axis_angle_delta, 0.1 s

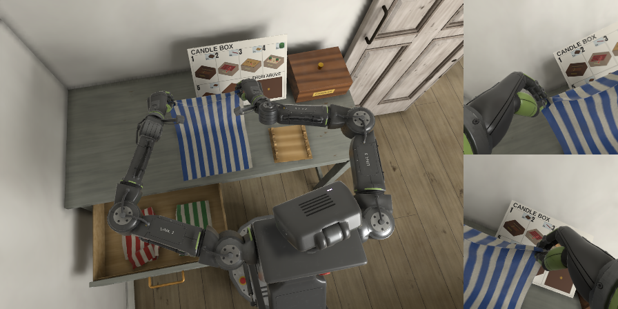R 634 78 1036, 43 29 -86, 90 -5 43, 0, tips 18 45 122, 24 56 126, 6 50 123, -10 43 56, -22 42 51. L 634 354 1043, 42 -25 -87, -90 -4 -43, 0, tips 17 -43 122, 23 -57 125, 6 -54 124, -10 -43 56, -22 -41 51. Base. Camera -18 210 2052, 36 -5 -93, -18 -98 -2

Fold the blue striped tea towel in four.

right position: -0.3 0.0 -0.2; thumb: 0.0 1.7 -0.8; index: -0.3 -1.3 -0.5; middle: 0.0 -0.6 -0.3; ring: 0.0 0.0 0.0; little: 0.0 0.0 0.0
left position: -0.4 0.0 -0.2; thumb: 0.1 -1.8 -0.8; index: -0.2 1.1 -0.4; middle: 0.0 0.8 -0.4; ring: 0.0 0.0 0.0; little: 0.0 0.0 0.0
base: 0.0 0.0 0.0
